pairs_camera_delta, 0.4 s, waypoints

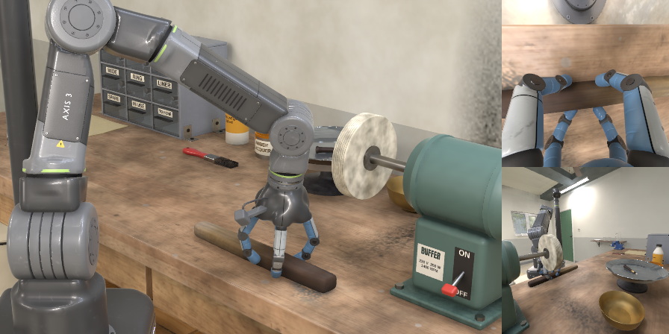R 45 157 1455, -8 88 47, 4 -47 88, 57, tips 0 -39 146, 35 -4 145, -4 34 145, -35 4 145. Camera 632, 0 -95 -32

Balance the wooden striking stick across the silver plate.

position x=+0 y=-9 z=-3 grip=-16 thumb thumb_x=+0 thumb_y=+13 thumb_z=-4 index index_x=-15 index_y=+8 index_z=-5 middle middle_x=+7 middle_y=-16 middle_z=-5 ring ring_x=+18 ring_y=-10 ring_z=-6
